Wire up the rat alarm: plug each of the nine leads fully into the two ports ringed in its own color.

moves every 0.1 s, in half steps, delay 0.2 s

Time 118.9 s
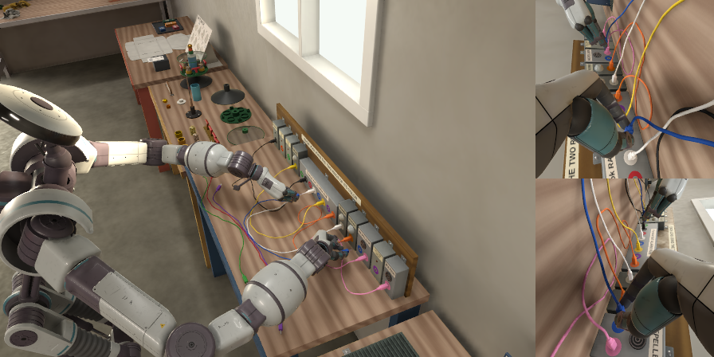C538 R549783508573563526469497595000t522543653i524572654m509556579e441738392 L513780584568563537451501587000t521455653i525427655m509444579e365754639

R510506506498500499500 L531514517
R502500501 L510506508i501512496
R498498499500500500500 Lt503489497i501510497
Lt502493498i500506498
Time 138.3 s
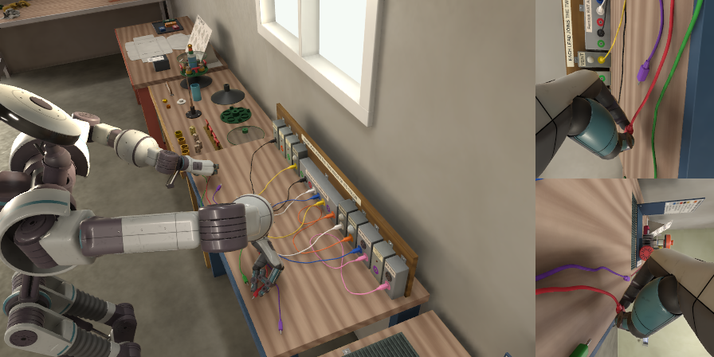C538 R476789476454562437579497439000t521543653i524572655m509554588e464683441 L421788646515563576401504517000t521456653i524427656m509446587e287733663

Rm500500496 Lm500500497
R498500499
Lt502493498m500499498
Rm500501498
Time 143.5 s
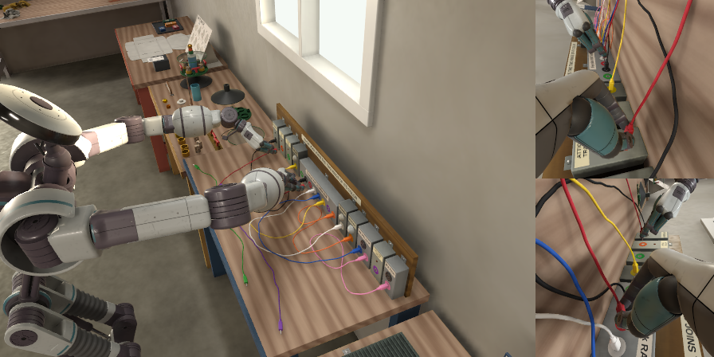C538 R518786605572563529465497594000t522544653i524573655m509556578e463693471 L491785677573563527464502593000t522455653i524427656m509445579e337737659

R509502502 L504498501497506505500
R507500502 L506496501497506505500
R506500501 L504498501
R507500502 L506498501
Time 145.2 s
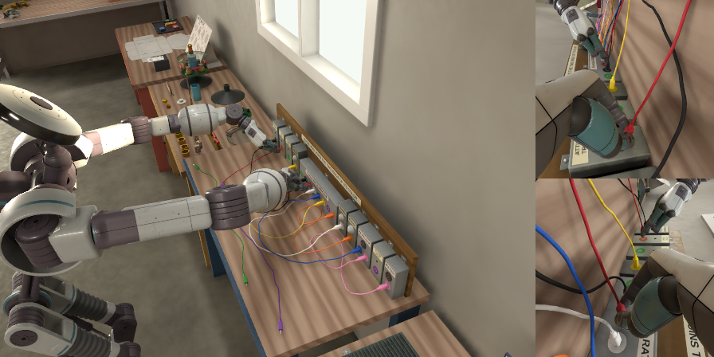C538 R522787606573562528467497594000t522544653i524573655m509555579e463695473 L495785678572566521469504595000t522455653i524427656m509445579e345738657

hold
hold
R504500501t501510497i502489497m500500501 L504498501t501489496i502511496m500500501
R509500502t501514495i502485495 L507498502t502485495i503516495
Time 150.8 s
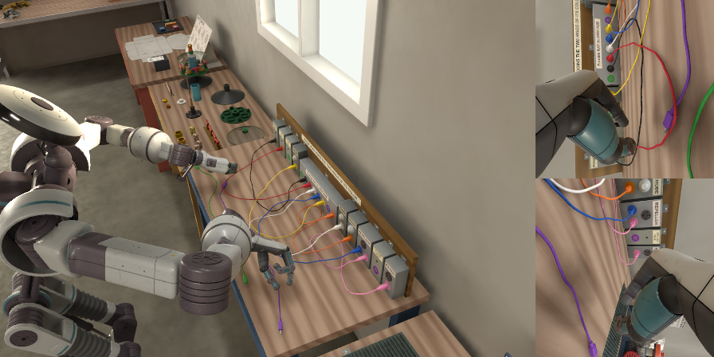C538 R496779471521563426597497525010t521537653i523580655m508554593e455690403 L442781635532563570408504538010t521463653i523420655m508446593e301739662

R497540437498522500500e490520478 L481522482
R498532459498512500500 L487516489500498500500
R500516482
hold
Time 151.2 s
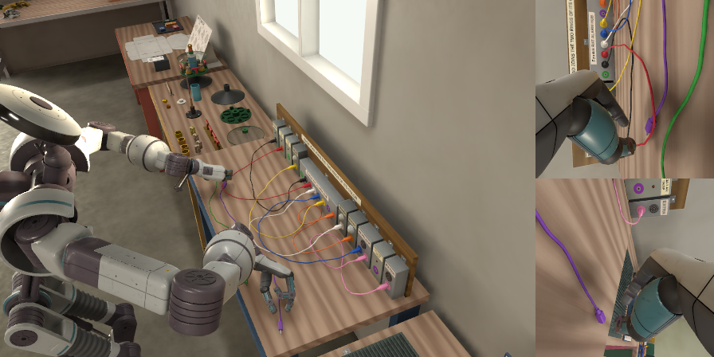C538 R494786453504563423600497503010t521537653i523580655m508554593e451694395 L437785630525563574405503530010t521463653i523420655m508446593e302744660

L500500500
hold
hold
hold
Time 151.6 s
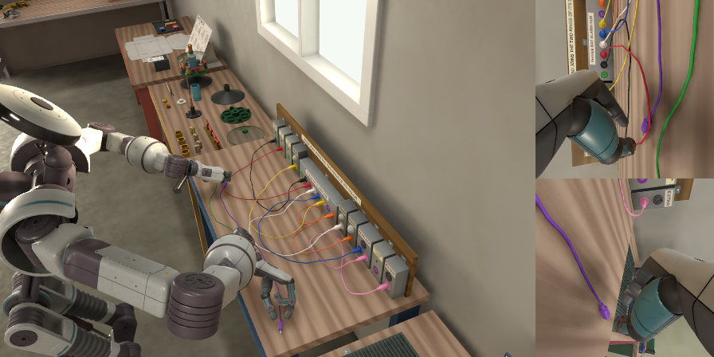C538 R494788450502563422600497501010t521537653i523580655m508554593e451695394 L436786629525563574405504530010t521463653i523420655m508446593e301745660

R498502500 L518502506500498500500
R498504499 L538506511
R500508498 L556510517
R501508496 L565514521
R499508496500498500500 L558520519e542522488
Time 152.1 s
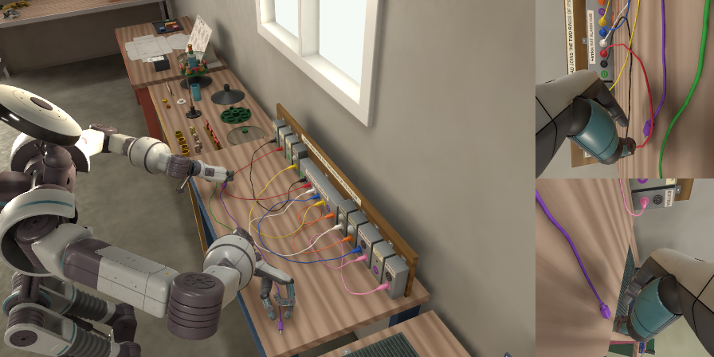C538 R493788450502563422600497501010t521537653i523580655m508554593e451696394 L440786630525563574404504529010t521463653i523420655m508446593e305747659

R497506497 L543526514e532518488
R498506499 L522526507e516514490
R498508499 L504524501500500500500e501508496
R500510498500498500500 L488514503
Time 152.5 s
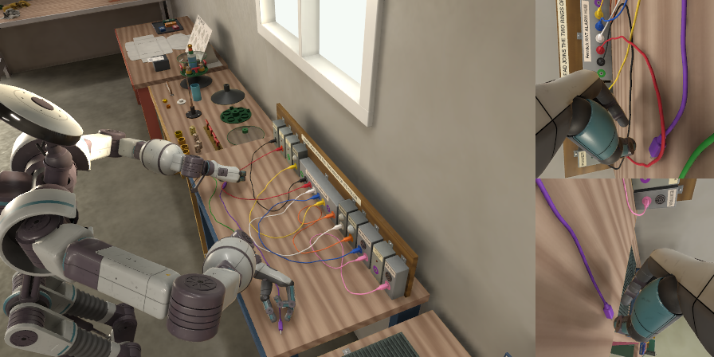C538 R493790449503563422600497502010t521537653i523580655m508554593e450696394 L452791634524563574404503529010t521463653i523420655m508446593e313752656

R500510498 L479504505
R500508498 L475500506
R498506500 L475500508
R500506500 L477500508
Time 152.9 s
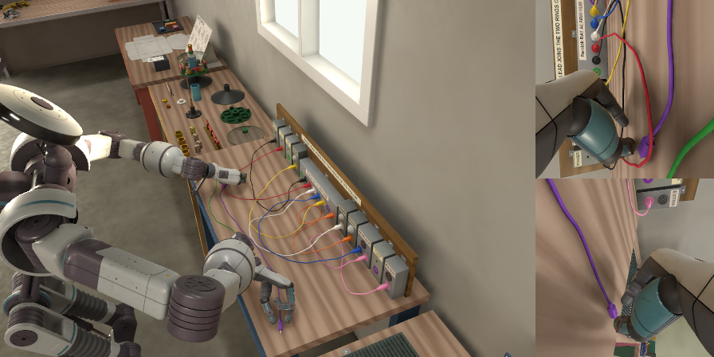C538 R493792449504563422600497502010t521537653i523580655m508554593e450697394 L451794635524563574404503528010t521463653i523420655m508446593e312752656

R500508500 L478500503
R500508500 L479500497
R500506500 L482500492
R500506500 L486500483
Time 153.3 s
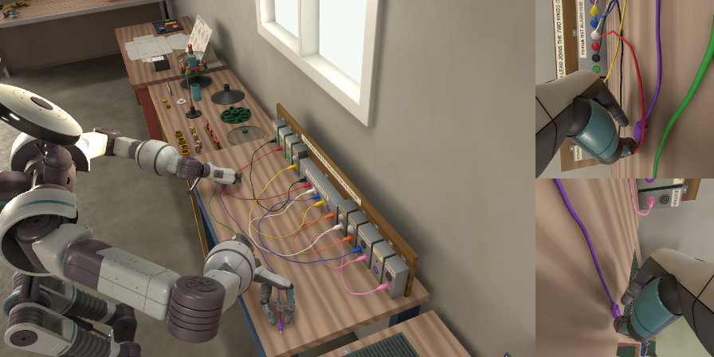C538 R493793449504563422600497502010t521537653i523580655m508554593e451698394 L446794636524563574404503529010t521463653i523420655m508446593e307750658

R500506500 L488500476
R500506500 L491500473t500500501
R500504500 L493500473
R500504500 L493500473
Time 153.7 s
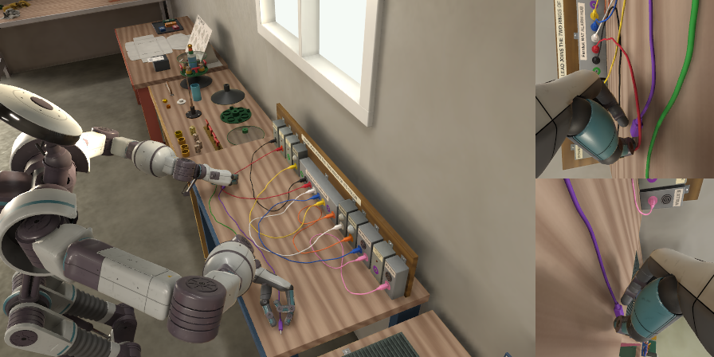C538 R493795449504563422600497502010t521537653i523580655m508554593e451699394 L442794633524563574404503529010t521463653i523420655m508446593e305750658

L494500475
R500502500 L494500477t501501500
R500502500 L495502479
R500504500t500499500 L497504486
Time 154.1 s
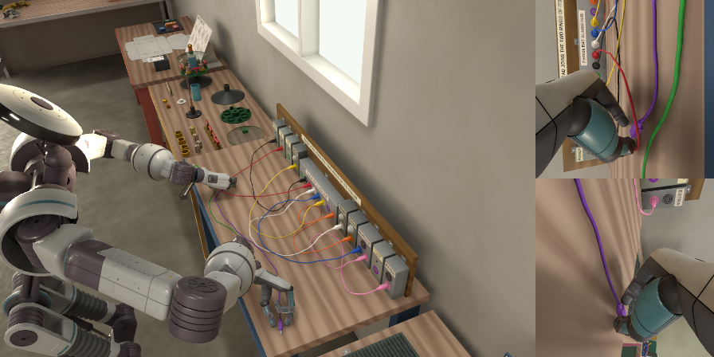C538 R493795449504563422600497502010t521537653i523580655m508554593e451699395 L441794627524563574404503529010t521463654i523420655m508446593e306752656

Ri500499500 L501504496
Rt501499500 L500504500
Lt502500500
hold
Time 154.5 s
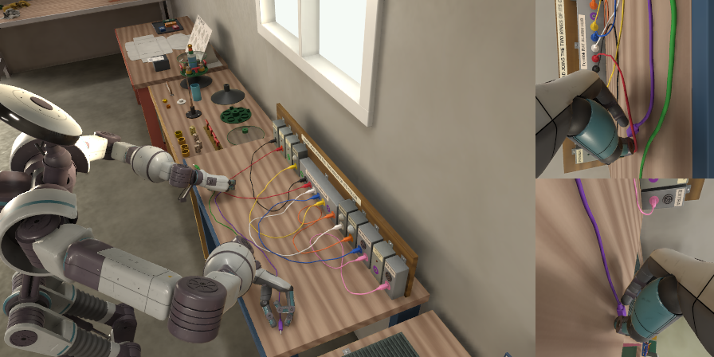C538 R493796449504563422600497502010t521537653i523580655m508554593e451700395 L440794624524563574404503528010t521464654i523420655m508446593e307754655

Li500501499
L500504500500502500500t502499499i500502499
L493502498500510500500t502498499
L486500495500520500500
Rt502500500 L481498490498528500500t501493499i501506499m500500498
Rt502500501 L482498484498528500500t502487497i502513497m500501496
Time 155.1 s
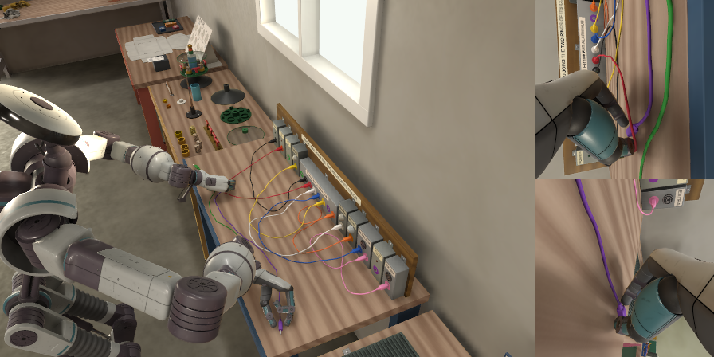C538 R493796449504563422600497502010t521537653i523579655m508554593e451700395 L439794624527562573405503531009t521463653i523421654m508446593e305753656

L481500482500526500500t502481494i503518494
L483502481500522500500t501487496i502512496m500500496
L491502490498512500500t501496499i501504499m500500496
Rt503499500 L497504497498504500500t501503502i500498501m500500496
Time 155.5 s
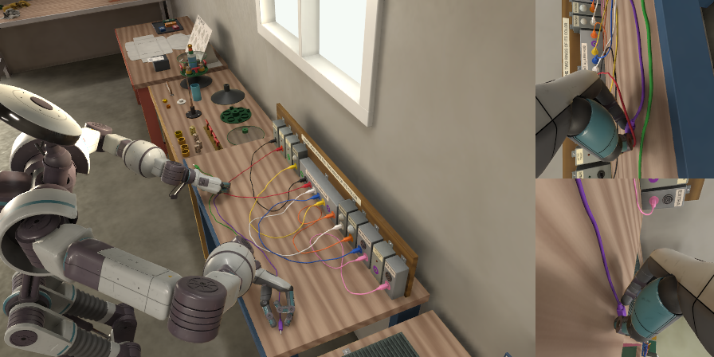C538 R493796449504563422600497502010t521537653i523580655m508554593e451700395 L436794621540562567413503549000t522455651i524427653m509446590e297743660

Ri500499500 Lt501502501m500500496
hold
Lm500499500
Lt501501501m500500502
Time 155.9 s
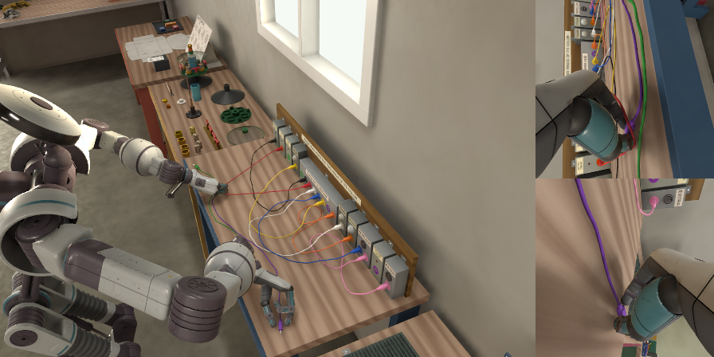C538 R493796449504563422600497502010t521537653i523579655m508554593e451700395 L435794619544562564416504554001t521457652i524426654m509446585e295741661

Li500499501m500500503
Rt503499500 L500502500500504500500t501503501i500497501
L500500500500506500500t501505500i499495500m500501504
L500500500500508502500t501507500i499494500m500501505
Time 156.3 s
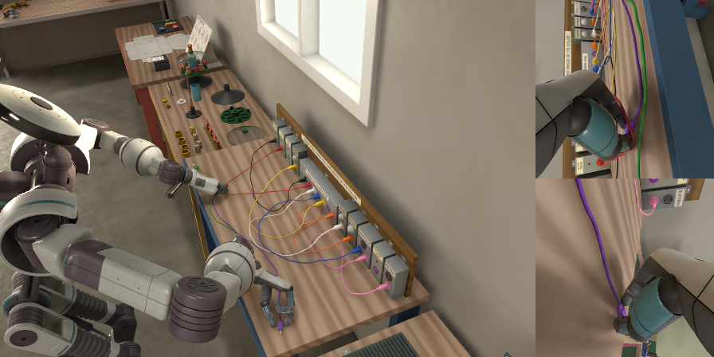C538 R493796449504563422600497503010t521537653i523579655m508554593e451700395 L435794619545562564416504555001t520458653i524425654m509446586e295741661

L498500499500510502500i499495500
L495500495500508500500t501506501i499496501m500500503
Rt504500500 L491500490498506500500t502505501m500499502
L491500488498504500500
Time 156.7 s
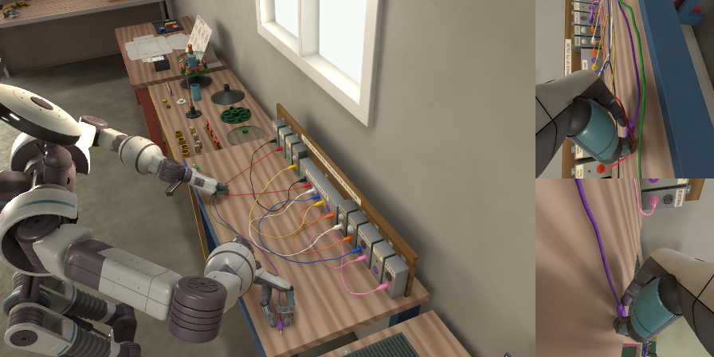C538 R493796449504563422600497503010t521536653i523579655m508554593e451700395 L435794619549562561420503560009t520463653i523420655m509447591e293738662

L491502488500502500500i500499500e499492502
Lt504504501
L495504495
Lt506504501i500501500
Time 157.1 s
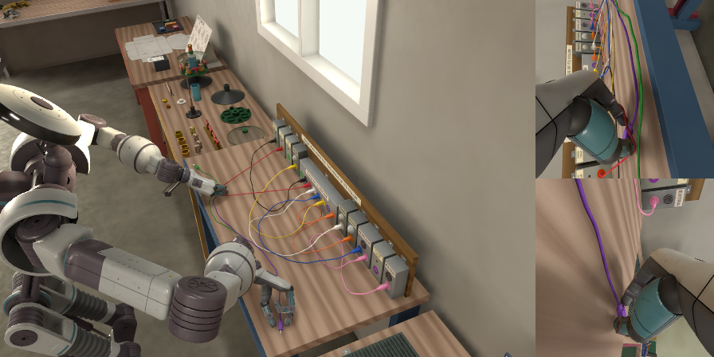C538 R493796449504563422600497503010t521536653i523579655m508554593e451699395 L434794617551562560422503562012t518464653i523418655m509446593e292736662

Lt506505501i500501499
Lt507505501
Rt504500501 Lt507505501
R500504498t502501500i500498500 Lt505501501i500501500
Rt501505500i501495500 L497504495499494502500t503497501i500503501
R500506498500502500500 L498504492498488500500t502496501
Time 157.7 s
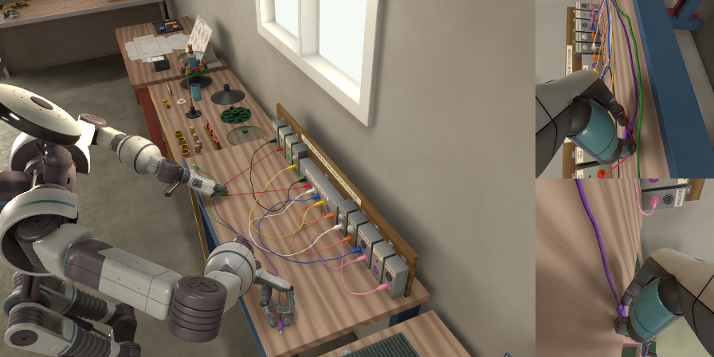C538 R493796449504563422600497503010t521536653i523579655m508554593e451699395 L434794617551562560422503562011t519464653i523419654m509446593e292736662

Ri501494500 Lt503495500i501505500
Rt500505500i501493500 L499506496t503494500i501507500
Ri501492499 Lt503494500i501508500
Rt500504500i501490499 Li501508499
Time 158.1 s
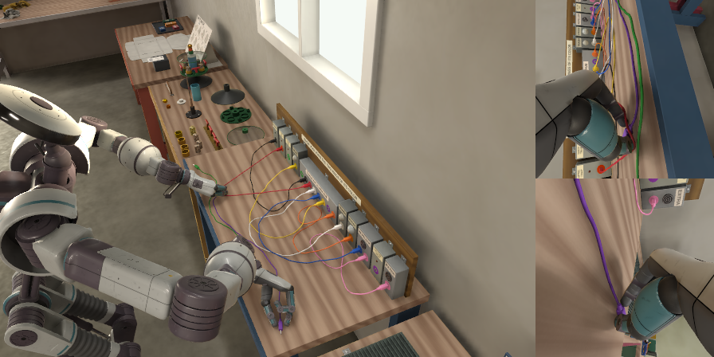C538 R493796449503563422600497502005t521540653i523577656m508554593e451700395 L434794617548562562419504559007t518460653i523420656m509446593e293738662

Rt500504500i501489499 Lt503494500i502511499
Rt500501500i501493499 Lt503494500i502511499
Rt501506498i502490496m500500499 Lt503494500i502511499
Rt502511496i503485494m500499496 L500506502t503492498i502512497m500500499
